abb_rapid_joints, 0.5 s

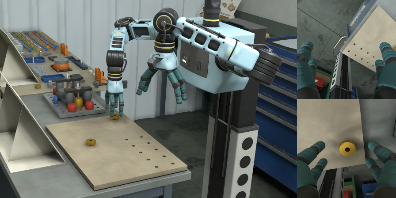R joints 67 73 -87 134 -108 81 -17, 336 -238 65, 0 0 -100, -20 -98 0, 74, tips 18 -45 131, 19 45 131, -19 46 131, -19 -46 131. L joints 116 66 -91 102 106 -110 164, 433 317 334, 0 0 -100, 57 -82 0, 112, tips 19 66 131, 19 -66 131, -19 -66 131, -19 66 131. Torso joints 754. Base. Camera 1139 1526 831, -45 -82 -35, -88 46 5
T_ROB_R: MoveAbsJ [66.7,73.1,-86.6,133.8,-108.2,80.8,-16.6], vmax, fine, tool0;
T_ROB_R: g_MoveTo 74.3;
T_ROB_R: Set_thumb [18.5,-45.0,131.4];
T_ROB_R: Set_index [18.6,45.4,131.3];
T_ROB_R: Set_middle [-18.6,46.5,131.3];
T_ROB_R: Set_ring [-18.6,-46.5,131.4];
T_ROB_L: MoveAbsJ [116.1,65.8,-90.5,102.1,106.0,-110.1,163.7], vmax, fine, tool0;
T_ROB_L: g_MoveTo 111.7;
T_ROB_L: Set_thumb [18.6,66.1,131.0];
T_ROB_L: Set_index [18.6,-66.1,131.0];
T_ROB_L: Set_middle [-18.6,-66.1,131.0];
T_ROB_L: Set_ring [-18.6,66.1,131.0];
Set_torso [754.2];
Set_base [0.0,0.0,0.0];

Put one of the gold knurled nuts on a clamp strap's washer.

T_ROB_R: MoveAbsJ [65.1,73.1,-87.7,133.3,-110.3,79.2,-16.6], vmax, fine, tool0;
T_ROB_R: g_MoveTo 40.9;
T_ROB_R: Set_thumb [18.5,-29.6,131.4];
T_ROB_R: Set_index [18.6,29.1,131.3];
T_ROB_R: Set_middle [-18.6,24.9,131.4];
T_ROB_R: Set_ring [-18.6,-24.9,131.5];
Set_base [-0.1,-0.1,0.0];
